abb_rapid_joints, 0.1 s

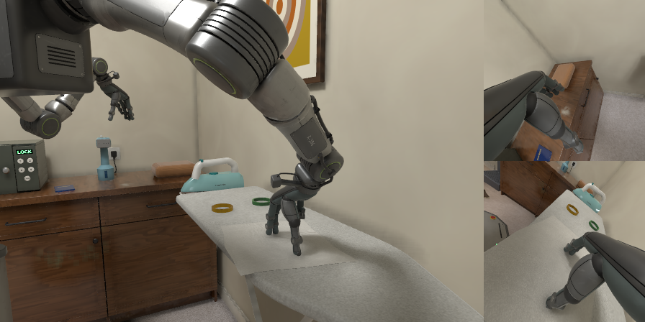R joints -33 62 91 109 -43 -81, 265 -620 896, 1 1 -100, 74 67 1, 113, tips 20 -6 148, 28 124 148, 8 125 149, -12 48 78, -26 46 71. L joints 42 18 102 15 -105 14, 729 266 1195, 0 0 -100, -100 0 0, 114, tips 18 13 147, 25 -124 148, 5 -124 149, -15 -125 145, -33 -123 122. Torso joints 941. Camera -483 -795 1205, 92 35 -15, 35 -93 -1
T_ROB_R: MoveAbsJ [-32.6,62.0,90.8,109.3,-42.9,-81.2], vmax, fine, tool0;
T_ROB_R: g_MoveTo 113.0;
T_ROB_R: Set_thumb [19.7,-6.1,147.8];
T_ROB_R: Set_index [28.0,124.0,148.2];
T_ROB_R: Set_middle [7.6,125.2,148.8];
T_ROB_R: Set_ring [-12.1,48.0,78.4];
T_ROB_R: Set_little [-25.8,46.1,70.8];
T_ROB_L: MoveAbsJ [41.7,17.6,102.1,14.6,-105.0,14.3], vmax, fine, tool0;
T_ROB_L: g_MoveTo 114.2;
T_ROB_L: Set_thumb [17.9,12.6,147.0];
T_ROB_L: Set_index [25.1,-124.1,148.4];
T_ROB_L: Set_middle [4.8,-124.5,149.1];
T_ROB_L: Set_ring [-14.9,-125.3,144.6];
T_ROB_L: Set_little [-33.4,-123.0,122.4];
Set_torso [940.7];

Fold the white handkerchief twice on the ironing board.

T_ROB_R: MoveAbsJ [-37.2,62.6,90.6,114.4,-39.9,-85.3], vmax, fine, tool0;
T_ROB_R: g_MoveTo 113.8;
T_ROB_R: Set_thumb [22.6,-8.7,147.4];
T_ROB_R: Set_index [27.4,124.0,148.5];
T_ROB_R: Set_middle [8.1,120.7,149.7];
T_ROB_R: Set_ring [-12.2,48.1,78.4];
T_ROB_R: Set_little [-25.6,46.0,70.6];
T_ROB_L: MoveAbsJ [41.8,17.6,102.1,14.5,-105.1,14.3], vmax, fine, tool0;
